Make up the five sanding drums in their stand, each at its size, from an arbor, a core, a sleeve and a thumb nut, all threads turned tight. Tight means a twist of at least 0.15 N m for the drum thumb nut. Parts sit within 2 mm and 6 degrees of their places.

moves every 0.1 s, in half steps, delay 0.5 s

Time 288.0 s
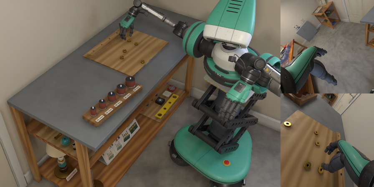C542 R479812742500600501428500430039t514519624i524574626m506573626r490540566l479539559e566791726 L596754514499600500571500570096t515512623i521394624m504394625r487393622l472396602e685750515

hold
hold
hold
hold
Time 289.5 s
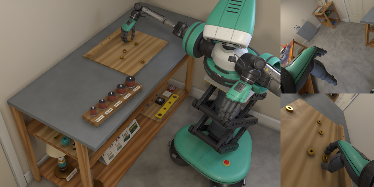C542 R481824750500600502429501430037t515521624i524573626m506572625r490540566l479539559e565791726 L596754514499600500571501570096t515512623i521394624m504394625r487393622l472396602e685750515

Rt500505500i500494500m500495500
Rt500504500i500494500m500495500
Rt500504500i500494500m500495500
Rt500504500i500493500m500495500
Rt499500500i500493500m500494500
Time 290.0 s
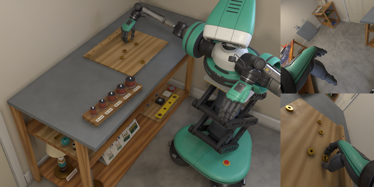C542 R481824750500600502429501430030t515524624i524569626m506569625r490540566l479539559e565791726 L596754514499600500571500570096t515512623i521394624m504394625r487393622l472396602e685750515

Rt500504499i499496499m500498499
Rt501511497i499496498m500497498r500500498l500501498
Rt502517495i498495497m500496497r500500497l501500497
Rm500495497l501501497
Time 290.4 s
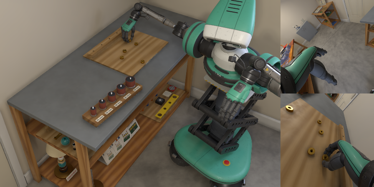C542 R481824750500600502429501430021t515528625i524564626m506564626r490540566l479539559e565791726 L596754514499600500571500570096t515512623i521394624m504394625r487393622l472396602e685750515

Rt502515496i499492497m500493497r500500497l501501497
Rr500500497
R501496498l500500498
R500478490i498492498r500500497l500500498
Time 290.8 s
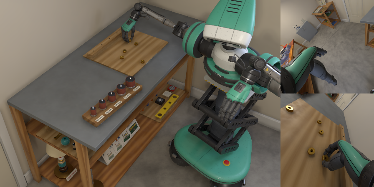C542 R481824750500600502429501430018t515528624i524562626m506562625r490540565l479539558e565791726 L596754514499600500571500570096t515512623i521394624m504394625r487393622l472396602e685750515

R500458477502496501500
R497458450502490501500r500501497l500501498
R496470425500486500500
R497482410498484499500
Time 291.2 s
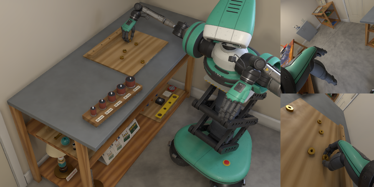C542 R481824750500600502429501430017t515530624i525561625m506562625r490540561l479540555e565791726 L596754514499600500571500570096t515512623i521394624m504394625r487393622l472396602e685750515

R495486409498484499500r499501498l500501499
R496488425497486500500
R498490446499490502500
R502496471500494500500r500502499
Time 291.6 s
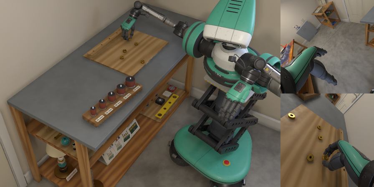C542 R481818743500600503432502427017t515530624i524562626m506562625r490541558l479541552e566791726 L596754514499600500571501570096t515512623i521394624m504394625r487393622l472396602e685750515

R500498490
hold
hold
R499496472497496500500
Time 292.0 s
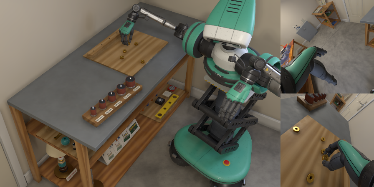C542 R480815726500600502440501420017t515530624i524562626m506562625r490542556l478542551e567794725 L596754514500600500571500570096t515512623i521394624m504394625r487393622l472396602e685750515

R499490442499490502500
R497486413500484500500e496500499
R495484399500480500500e486496499
R494484391500480500500e481496498
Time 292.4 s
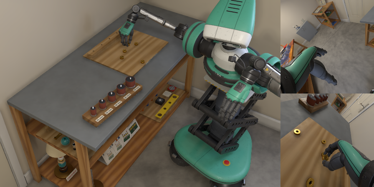C542 R480815723500600502442502419017t515530624i524562626m506562625r490543556l478542551e567794725 L596754514499600500571501570096t515512623i521394624m504394625r487393622l472396602e685750515

R495484389498480499500
R497484390498480499500
R496482392499480502500
R494482391499480502500
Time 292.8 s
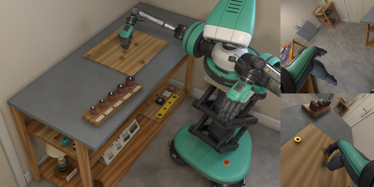C542 R480813710500600502448501414017t515530624i524562626m506562625r490543556l478542551e567795725 L596754514499600500571500570096t515512623i521394624m504394625r487393622l472396602e685750515

R495482389498480499500
R495482389498480499500e448474493
R496484392499480502500e446466492
R496484392499480502500
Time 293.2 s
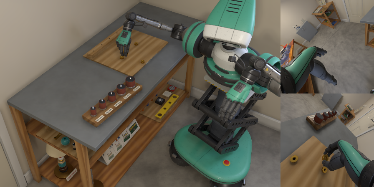C542 R479810688500600502461502408017t515530624i524562626m506562625r490543556l478542551e562794724 L596754514500600500571500570096t515512623i521394624m504394625r487393622l472396602e685750515

R496482392499480502500
R496482392497480500500
R494482391497480500500t503515496
R494482391497480500500
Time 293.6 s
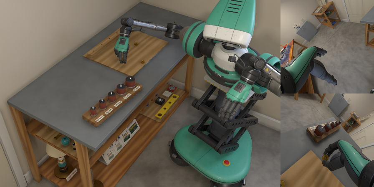C542 R478807665500600502475502403017t515530624i524562626m506562625r490543556l478542551e552790723 L596754514500600500571500570096t515512623i521394624m504394625r487393622l472396602e685750515

R494482391499482502500
R495484399499482502500
R495488409499484502500
R495504434497488500500
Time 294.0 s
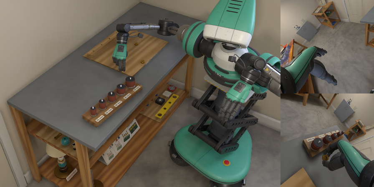C542 R477804642500600501489501401017t515530624i524562626m506562625r490543556l478542551e539782719 L596754514499600500571501570096t515512623i521394624m504394625r487393622l472396602e685750515

R497520458
R498518483497498500500
R498506496499498502500
hold
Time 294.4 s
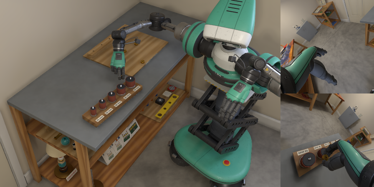C542 R477801621500600502503502400017t516530624i524562626m506562625r490543556l478542551e525768711 L596754514500600500571501570096t515512623i521394624m504394625r487393622l472396602e685750515

R500500500
hold
hold
hold
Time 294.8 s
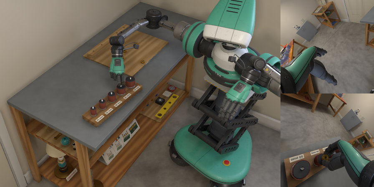C542 R476804613500600501508501400017t516530624i524562626m506562625r490543556l478542551e520760705 L596754514500600500571500570096t515512623i521394624m504394625r487393622l472396602e685750515

R503502500
R504508498502500501500
R501512498
R500514500
R500514500
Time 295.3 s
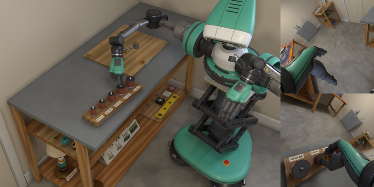C542 R476804613499600501508501400017t516530624i524562626m506562625r490543556l478542551e519760705 L596754514499600500571500570096t515512623i521394624m504394625r487393622l472396602e685750515

R500512500500502500500
R500506500500512500500
R502506501500526500500
R502506501499534502500
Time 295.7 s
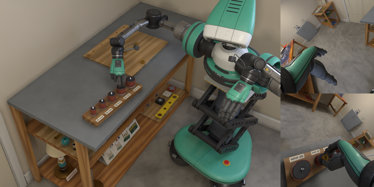C542 R476806613499600502508502400017t516530624i524562626m506562625r490543556l478542551e519760705 L596754514499600500571500570096t515512623i521394624m504394625r487393622l472396602e685750515

R500504500500536500500
R500504500500536500500
R500506500500536500500
R500504500500538500500
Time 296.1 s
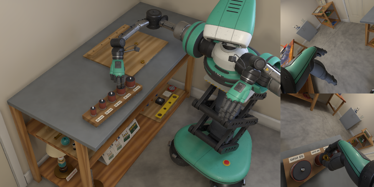C542 R476807613499600501502502400017t515529624i524561626m506562625r490543556l478542551e520760705 L596754514499600500571501570096t515512623i521394624m504394625r487393622l472396602e685750515

R500504500500538500500
R500506500500534500500
R502504501500530500500
R502504501500520500500
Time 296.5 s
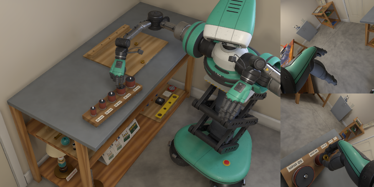C542 R476807613498600501477501403017t515529624i524561626m506562625r490543556l478542551e522764708 L596754514499600500571500570096t515512623i521394624m504394625r487393622l472396602e685750515

hold
hold
hold
hold
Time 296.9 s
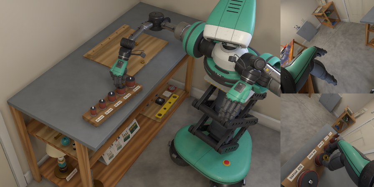C542 R476807613498600502454501411017t515529624i524561626m506562625r490543556l478542551e524766710 L596754514499600500571501570096t515512623i521394624m504394625r487393622l472396602e685750515

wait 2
R502500501t502508498i500496499m500497499
R502496501t500499500i500499500m500499500
R502496501498500499500i500501500m500501500
R498498503t500498500i499502500m500501500
R482500514t500499500i499503500m500502500
R466500519t500498500i500503500m500503500
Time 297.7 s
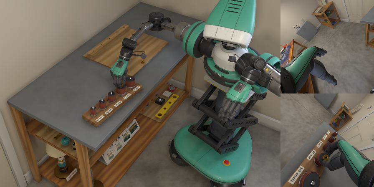C542 R476807613498600502449500414017t515529624i524561626m506562625r490543556l478542551e524767710 L596754514499600500571501570096t515512623i521394624m504394625r487393622l472396602e685750515

R477500498t500497500i500503500m500504500
R501498468t500498500
R531498461i500503500r500498504l501498502
R552498474t501501500r500499503l501498503
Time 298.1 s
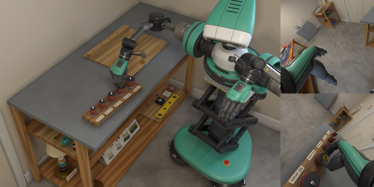C542 R476807613499600501449500414021t514527624i524563626m506564625r490543556l478542551e524767710 L596754514499600500571500570096t515512623i521394624m504394625r487393622l472396602e685750515

R551500498t505504500l501498503
R532500524t505506500r500500502e524526525
R497500540t501502500l500500502e526528525
R469502545r500500502l500500502
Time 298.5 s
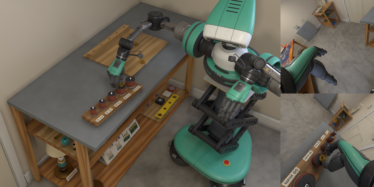C542 R473807611499600501449500414029t512523624i524567626m506567625r490543556l478542551e522765709 L596754514499600500571501570096t515512623i521394624m504394625r487393622l472396602e685750515

R450500527t499499500r500500502
R449502505l500500502
R470500477t500499500i499496499r500500502
R501498458r500500502l500500502
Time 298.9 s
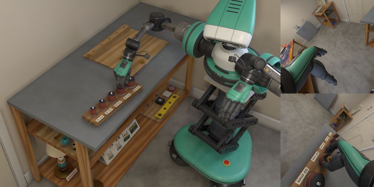C542 R481807612498600501449500414028t515526624i524569626m506568626r490542560l479539554e525768711 L596754514499600500571500570096t515512623i521394624m504394625r487393622l472396602e685750515

R531498458
R550498473r500500502l500500502
R550500500t505504500r500499501
R531500525r500499501l501500501
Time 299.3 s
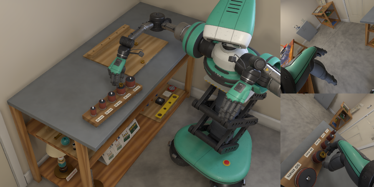C542 R472807616499600501449500414028t515526624i524570626m506568626r490542562l478539557e525768711 L596754514499600500571500570096t515512623i521394624m504394625r487393622l472396602e685750515

R497500540t501502500r500499501
R469500542
R451502526t499500500r500499501
R449502505m499494498
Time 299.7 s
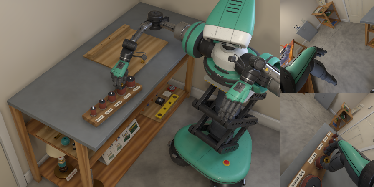C542 R479807609499600501449500414030t514523625i524568625m506568625r490542564l478539559e522764708 L596754514500600500571501570096t515512623i521394624m504394625r487393622l472396602e685750515

R468500479
R500500460
R533498459
R552498474t501500500m500501501
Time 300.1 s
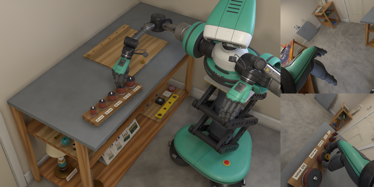C542 R478806616498600500449500414030t516526625i524569626m507573627r490541565l479539559e526770712 L596754513499600500571500570096t515512623i521394624m504394625r487393622l472396602e685750515

R550500500
R532500524t505505499
R497500540t501501500
R468500543e516514515
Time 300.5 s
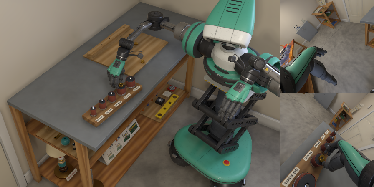C542 R473807611499600501449500414029t512524625i524568625m506568625r490540566l479539559e523765709 L596754514500600500571500570096t515512623i521394624m504394625r487393622l472396602e685750515

R449500525m500498499
R449502505m499493498
R470502477
R500500460m500499500
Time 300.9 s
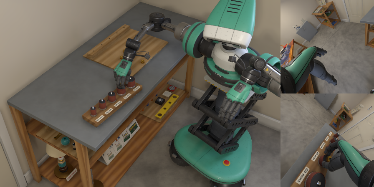C542 R482807612498600501449500414028t516526624i524568625m506569626r490540566l479539559e525768711 L596754514499600500571500570096t515512623i521394624m504394625r487393622l472396602e685750515

R533498459
R552498474m500501500
R550500500t504504499
R530500523t503505499
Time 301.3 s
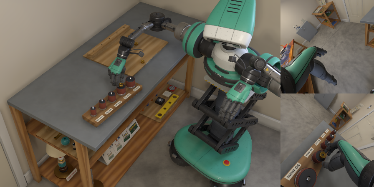C542 R472807616499600501449500414028t515525625i524569626m506568625r490540566l479539559e525768711 L596754514499600500571500570096t515512623i521394624m504394625r487393622l472396602e685750515

R497500540t501501500
R468500543
R451500526
R449502505m499493499
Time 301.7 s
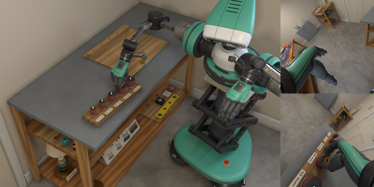C542 R479807609499600501449500414030t514523625i524568625m506568625r490540566l479539559e522764709 L596754514500600500571500570096t515512623i521394624m504394625r487393622l472396602e685750515

R470500477
R500500460m500499500
R533498459
R552498474t500501500
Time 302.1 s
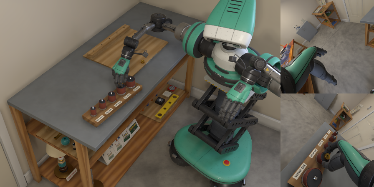C542 R477807616498600500449500414031t515525625i524570626m507573626r490540566l479539559e527770712 L596754514499600500571500570096t515512623i521394624m504394625r487393622l472396602e685750515

R550500500m500501500
R530500523t503505499
R497500540t501501500
R468500543
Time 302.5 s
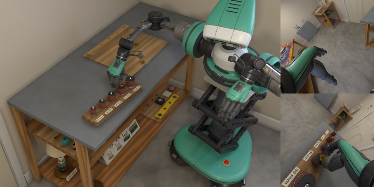C542 R473807611499600501449500414029t513523625i524568625m506568625r490540566l479539559e523765709 L596754514500600500571500570096t515512623i521394624m504394625r487393622l472396602e685750515

R451500526t500499500
R449502505m499493499
R470502477m500496499
R500500460m500499500
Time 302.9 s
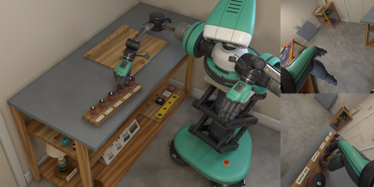C542 R481807612498600501449500414027t515526624i524568625m506569625r490540566l479539559e525768711 L596754514499600500571500570096t515512623i521394624m504394625r487393622l472396602e685750515

R533498459
R552498474
R550498500t504504500
R530500523t503505500
